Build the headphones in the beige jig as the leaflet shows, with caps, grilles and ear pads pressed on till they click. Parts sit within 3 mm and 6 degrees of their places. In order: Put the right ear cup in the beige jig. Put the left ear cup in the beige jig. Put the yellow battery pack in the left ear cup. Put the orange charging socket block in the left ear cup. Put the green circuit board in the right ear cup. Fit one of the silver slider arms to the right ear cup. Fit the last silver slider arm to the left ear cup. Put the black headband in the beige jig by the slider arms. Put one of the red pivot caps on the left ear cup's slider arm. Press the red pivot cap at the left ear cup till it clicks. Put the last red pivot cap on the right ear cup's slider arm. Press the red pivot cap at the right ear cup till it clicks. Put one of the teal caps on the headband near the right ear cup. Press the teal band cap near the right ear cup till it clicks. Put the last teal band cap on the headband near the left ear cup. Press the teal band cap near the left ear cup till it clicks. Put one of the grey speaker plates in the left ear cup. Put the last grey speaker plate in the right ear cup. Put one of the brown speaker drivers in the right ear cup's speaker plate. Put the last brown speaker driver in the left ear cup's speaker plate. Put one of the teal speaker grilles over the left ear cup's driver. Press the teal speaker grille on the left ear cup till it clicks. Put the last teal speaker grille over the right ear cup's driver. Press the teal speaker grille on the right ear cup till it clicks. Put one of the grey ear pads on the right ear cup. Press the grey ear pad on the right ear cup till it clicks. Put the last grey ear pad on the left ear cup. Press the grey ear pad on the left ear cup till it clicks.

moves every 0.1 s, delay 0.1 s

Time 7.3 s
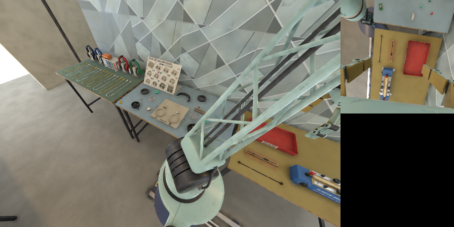C549 R671614335500600500552500586176e586453305

hold
B496500500
B485500500
B470500500
B456500500
B447500500
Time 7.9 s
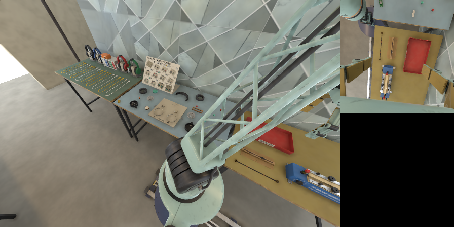C549 R671614335501600500552500586176e586453305

B443501501
B445501501
B452500500
B463500500
B477500500
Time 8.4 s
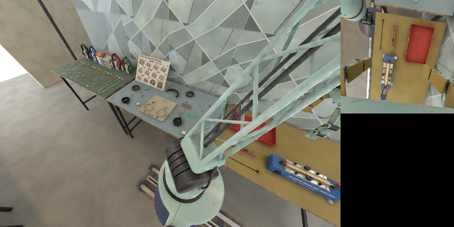C549 R671614335500600500551500586176e586453305

hold
hold
hold
hold
hold
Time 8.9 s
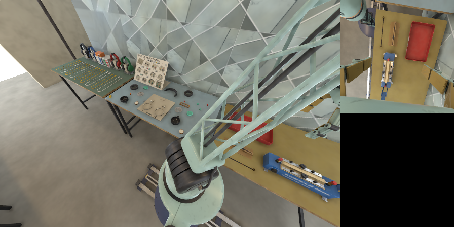C549 R671614335500600500552500586176e586453305

hold
R494501502500502500460
R486502506500504500460
R473502511500507500460
R462504516500509500460
R450506520500512500460
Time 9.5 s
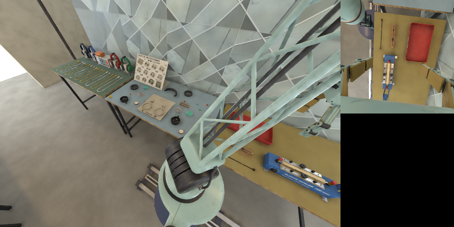C549 R663615338500600500558500581155e580451307

R442508524500515500460
R439510525500516501460
R439512525501516502470
R439514525501516502500
R439514525501516502500
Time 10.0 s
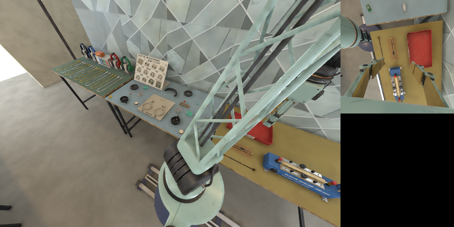C549 R633620350502600499578499563093e564446312

R439516525501515502500
R440518524502515503500
R440520524502515503500
R442521525502515503500
R441523525502515503500
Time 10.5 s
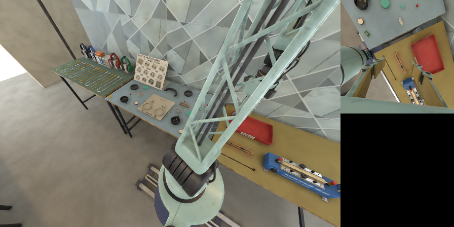C549 R602629363502600499592498538093e554445321

R442525524502515503500
R444526523502515503500
R445526522501514503500
R446527522501514503500
R446528522502514503500
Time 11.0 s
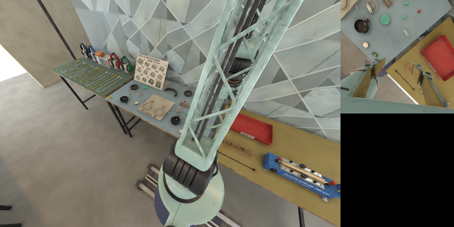C549 R572642375503600498599498512093e547449340

R447528522502513503500
R446528522502514503500
R446528523501515503500
R446529522501516503500
R447528522501516502500
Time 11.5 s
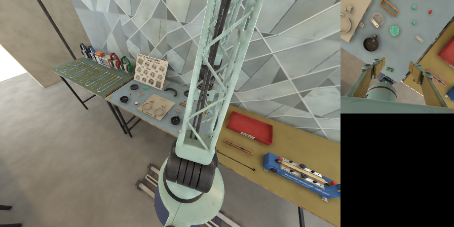C549 R544657387502600499599498489093e534459364

R448528522502516502500
R451528521501516502500
R455529520501514501500
R462525518501511501500
R469522514501509501500
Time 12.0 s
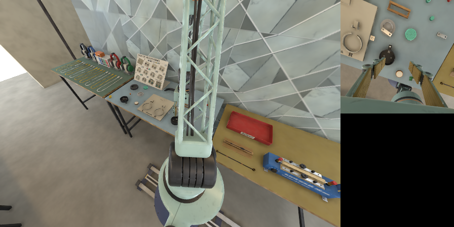C549 R519672397501600499594499465093e517472383

R480518510501506501500
R490513507501503500500
R497506504
hold
hold
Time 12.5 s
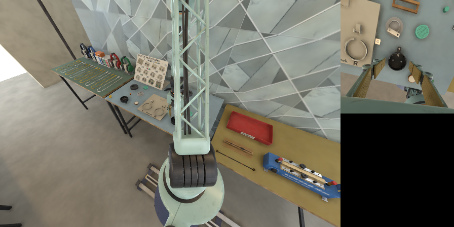C549 R511680400500600500591500458093e512478390

hold
hold
hold
R500500501
hold
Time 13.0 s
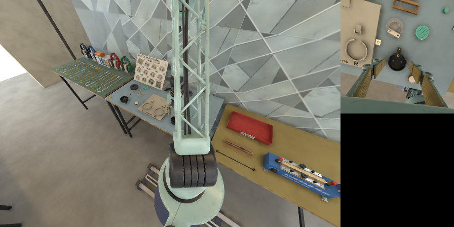C549 R511679401500600500591500458093e512477390

hold
hold
R500504499
R500509497500501500500
R499515497500502500500
R499517497
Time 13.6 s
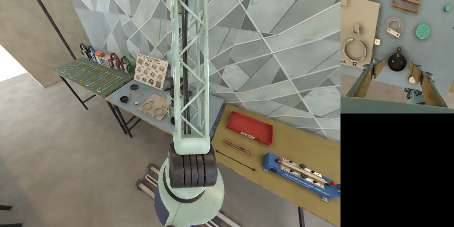C549 R511683400500600500590500456093e511480394

R500515498
R500510499
R500504500
hold
hold
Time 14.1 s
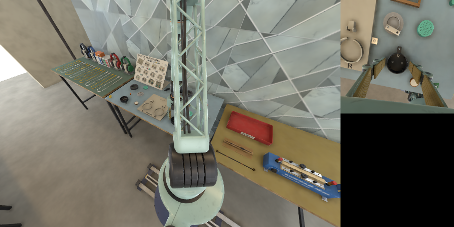C549 R511687399500600500590500456093e511485398

R500500500500500500483
hold
hold
hold
hold
hold
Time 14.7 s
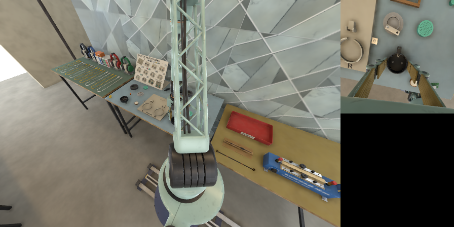C549 R511687399500600500590500456078e511485398

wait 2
R500495500
R499489501
R490483506500501500500
R480480514500502500500
R468483521500502500500
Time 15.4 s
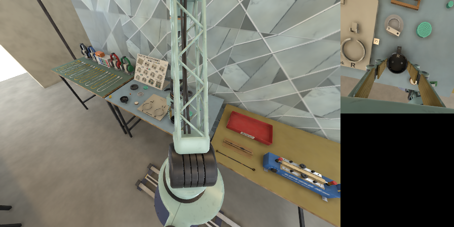C549 R508682401500600500589500455077e508479392

R460487527500503500500
R454492531500503500500
R452494532500503500500
R454497529501503501500
R458500527501503502500
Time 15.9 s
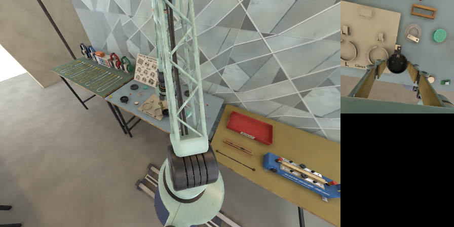C549 R487677416502600499587498451077e491478388

R467503521501502502500
R475506516501501502500
R486509509501501502500
R495509503
R500506500
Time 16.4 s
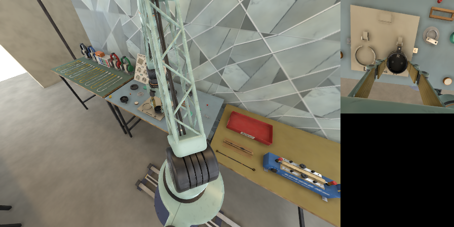C549 R474679424501600499585499448077e483482391

hold
hold
hold
R501503500
R502506500
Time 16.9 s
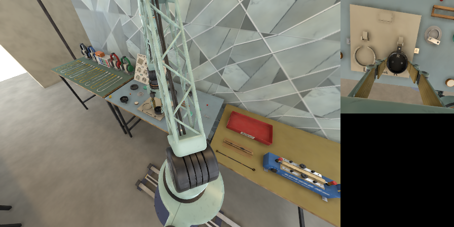C549 R474680424500600500585500448077e484483391

R501508500
R500508500
R500507500
R500506500
hold
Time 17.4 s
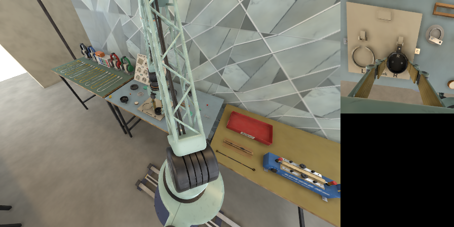C549 R474684424500600500585500448077e483486394

R500501500
hold
hold
R500501500500500500512
hold
hold
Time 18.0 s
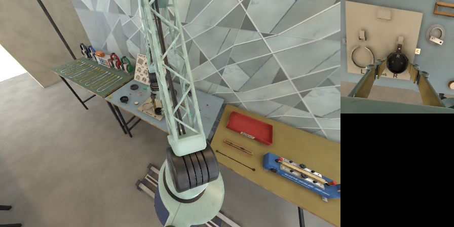C549 R474685424500600500585500448088e483486395

hold
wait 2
R500494500
R498487501
R490481505500505500500
R479479510500511500503
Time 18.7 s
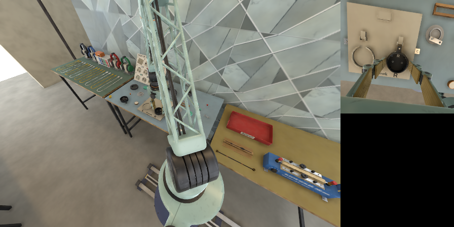C549 R473681424500600500585500447090e483483391

R464484517500519500500
R453491522500525500500
R446497527500528500500
R444499527500529500500
R442499528500530501500
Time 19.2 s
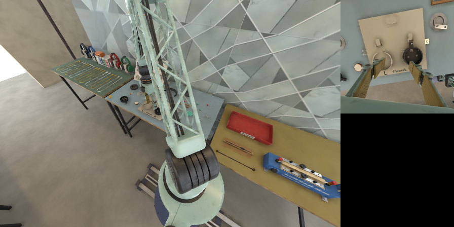C549 R452675435501600500557499418093e469485388

R440500529501531502500
R440500528501531502500
R441500528502531502500
R441501529502531502500
R441500529502530502500
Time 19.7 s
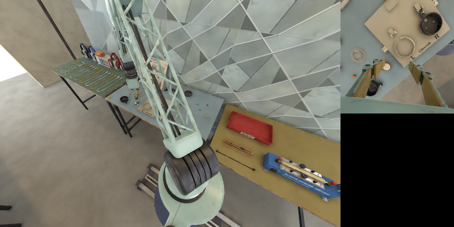C549 R422675450502600499504499400093e453496391

R441501528502530502500
R444502527502529502500
R448503525502527502500
R453504523502524502500
R461507519502520502500
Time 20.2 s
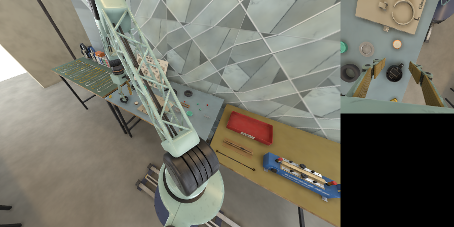C549 R393675463502600499453500412093e438511394

R471509515502516502500
R483510509502509502500
R493509504501503502500
R499506502
R500503501501500502500
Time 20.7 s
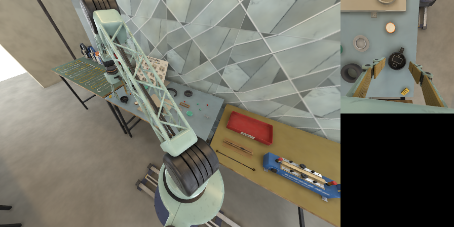C549 R382679469501600499437500422093e433518396

hold
hold
R501505500500501500500
R501509500500502500500
R500515500500502500500
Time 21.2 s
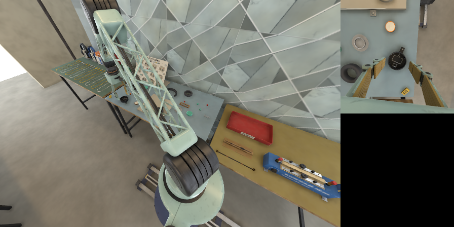C549 R382681469500600500436500423093e433519397

R500516500500502500500
R500514500
R500509500
R500504500
R500502500
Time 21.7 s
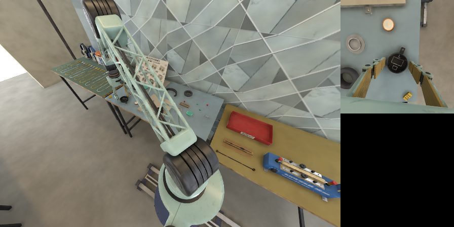C549 R382687469500600500434500425093e432523398

hold
R500500500501500500483
hold
R500500500500500500500
R500500500
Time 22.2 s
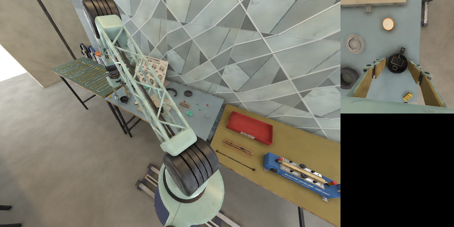C549 R382687469500600501434501425079e432522398

hold
hold
hold
R501494500
R503487499500498500500
R511483495500490500500
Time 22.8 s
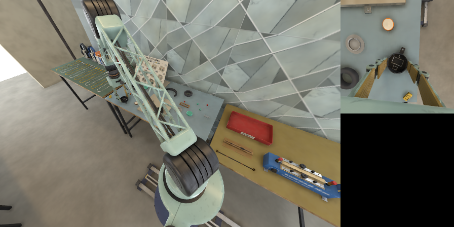C549 R382686468500600500434500424077e433520397

R521484491500480500500
R529488488499474500500
R532490487499471500500
R534493486499470499500
R536494485499468499500
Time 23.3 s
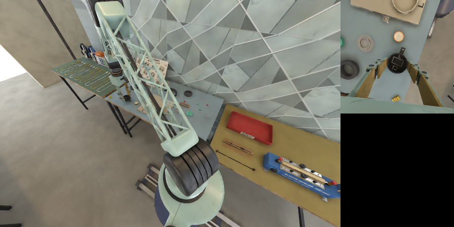C549 R395679463499600501470501405077e442508394

R537495484499466499500
R538496484499464499500
R540496483499463499500
R540496483499463499500
R540496484499464498500
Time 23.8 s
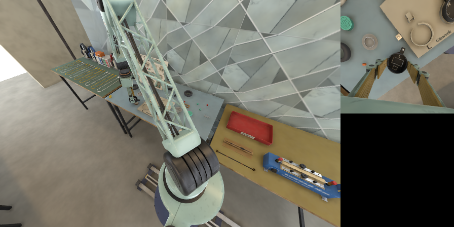C549 R415677455499600501533501406077e453497392

R539497484499465498500
R536498485499467498500
R534499485499469498500
R532500486499471498500
R529502488499474499500
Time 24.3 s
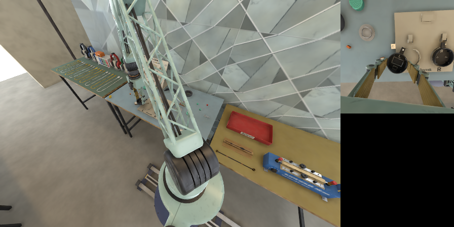C549 R434676446499600501582501442077e463490390

R525504490499477499500
R521508492499481499500
R512510495499489498500
R505510498499496499500
R500507499
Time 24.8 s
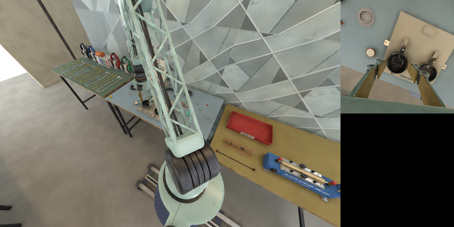C549 R444679442499600500596501472077e467490393

hold
hold
R500499500500500499500
hold
hold
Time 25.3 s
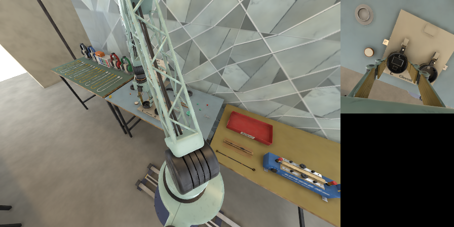C549 R444680442500600500596500472077e466491393

R500503500
R500506500
R500508500
R500507500
R500507500
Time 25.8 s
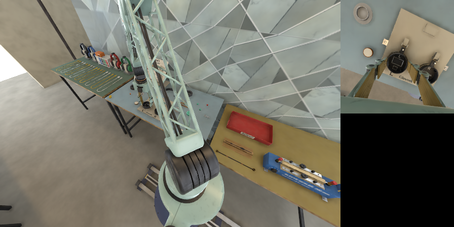C549 R444683442500600500596500472077e466493394

R500506500
R500504500
hold
hold
R500501500500500500512
hold
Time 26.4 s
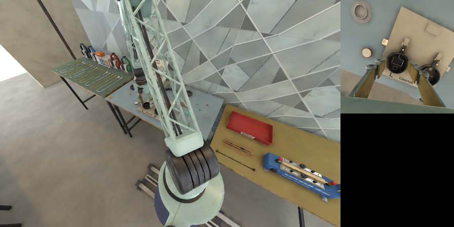C549 R444684442500600500596500472077e465494395

hold
hold
hold
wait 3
R500493500
R498486501
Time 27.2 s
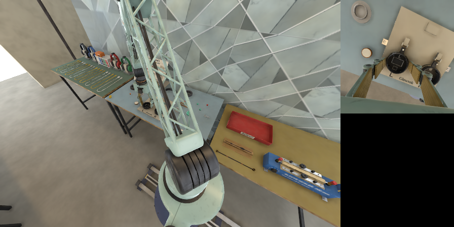C549 R444684442500600500596500472090e466493395

R487480504500498500500
R474480510500496500460
R458485516500494500460
R448493520500492500460
R440500522500490500460
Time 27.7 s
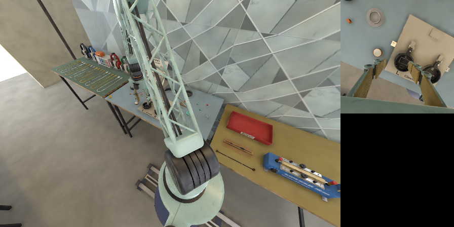C549 R432675447500600500598500478074e458492391

R437502523500490501468
R436502524501490501500
R435503525501489501500
R435503524501489502500
R435503524501490502500
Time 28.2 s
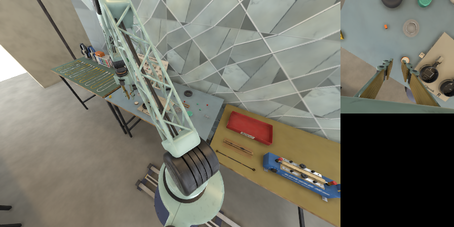C549 R399676459502600499600498497035e441507393

R435503525502490502500
R434504525502489502500
R436504525502490503500
R437505524501490503500
R441506522502490503500
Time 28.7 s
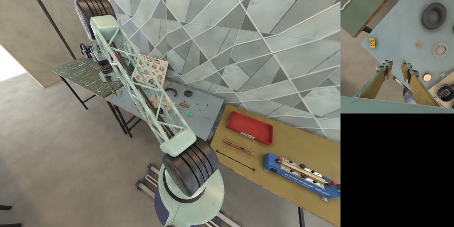C549 R366677472502600499599498515035e424530396

R445508521502491503500
R455509517502493502500
R466511514502495502500
R479512509502497503500
R490511505
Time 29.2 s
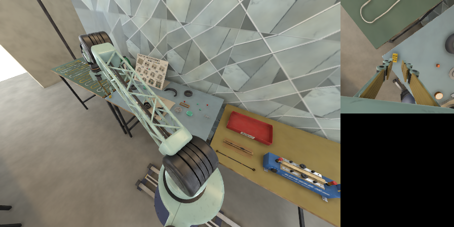C549 R342681480502600499596498528035e413554399

hold
R499503501
hold
hold
R502507500500501500500
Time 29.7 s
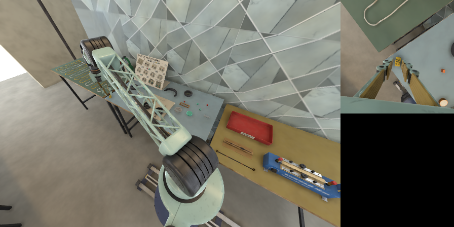C549 R341683481500600500596500528035e413554399

R503513500500502500500
R502516500
R501512500500501500500
R500507499
hold
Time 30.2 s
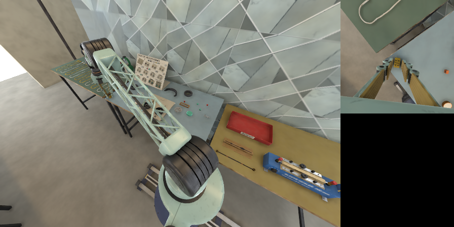C549 R342689481500600500597500526035e413557400

hold
R500500500500500500483
hold
hold
hold
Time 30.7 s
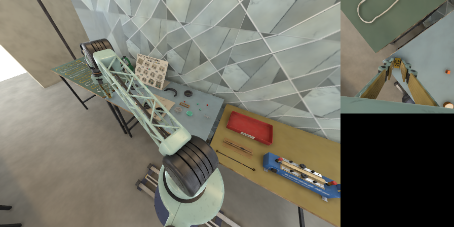C549 R342689481500600500597500526021e413557400

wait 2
R501493500
R504487499500503500500
R517484494500511500500
R531487489500520500500
R542488485500527500500
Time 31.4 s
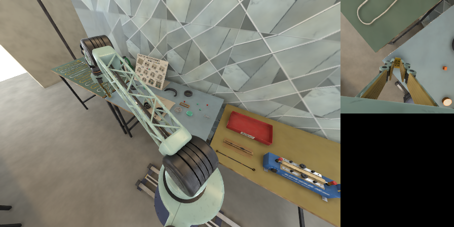C549 R346685479500600501599500516021e417545398

R547489483499530500500
R551493481498533499500
R554494480498535499500
R555495480498536498500
R556495480498537498500
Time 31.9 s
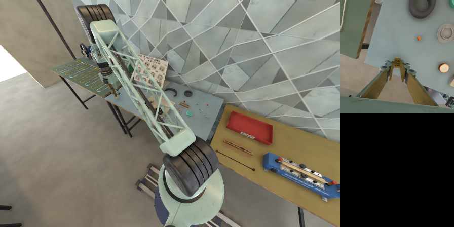C549 R372681470498600502591503458021e431520395

R557495479497537498500
R557495479497537498500
R557495480498538498500
R557496480498538498500
R557495480498537499500
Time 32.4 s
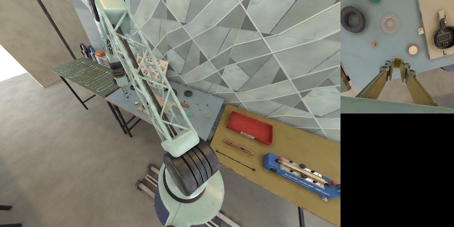C549 R402678459499600502544502410021e446503393

R556496480498537499500
R555496481498536498500
R552497482498534498500
R548499484498531498500
R544501484498529498500
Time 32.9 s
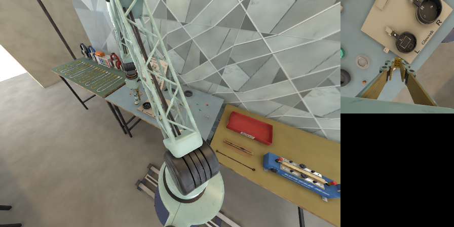C549 R430676448498600501480501402021e461491391

R537505487499524498500
R529508490499519498500
R516511495499511499500
R505511499499504499500
R501507500
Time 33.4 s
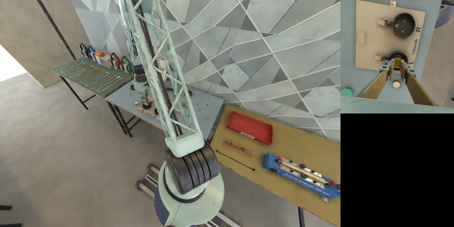C549 R445680443499600500448500414021e467491393

hold
hold
hold
R499504500
R499507500
